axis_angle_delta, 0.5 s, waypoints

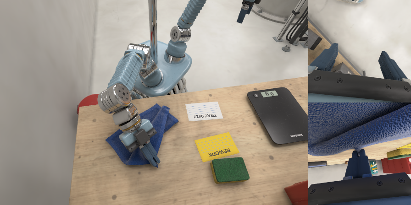R 488 -685 928, 74 -19 -64, 25 97 0, 4. L 425 202 947, 0 0 -100, 0 100 0, 94. Camera 593 -801 1477, -35 44 -83, 80 60 -3

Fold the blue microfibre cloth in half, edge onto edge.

right position: 0.0 0.0 0.9; rotation: -0.57 -0.81 -0.10 0.1; gripper: 0.0
left position: 0.0 0.0 0.0; rotation: -0.69 -0.72 -0.01 0.1
